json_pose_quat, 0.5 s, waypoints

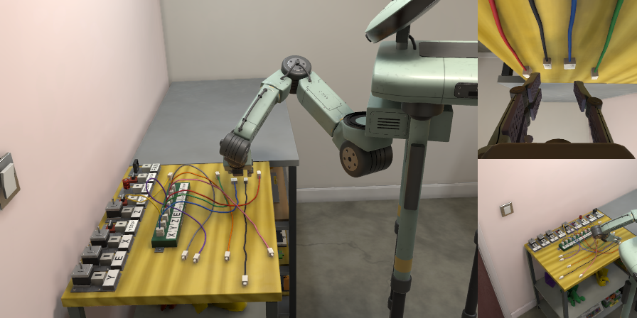R 625 -63 60, 22 -74 -64, 96 29 -1, 50. Base. Camera 155 1284 754, 30 -86 -42, -95 -31 -5
{"arm": {"position": [0.625, -0.063, 0.060], "rotation": [0.337, 0.539, 0.728, -0.255], "gripper": 0.050}, "base": [0.000, 0.000, 0.000]}

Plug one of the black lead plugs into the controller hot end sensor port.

{"arm": {"position": [0.607, -0.065, 0.068], "rotation": [0.337, 0.540, 0.727, -0.257]}}
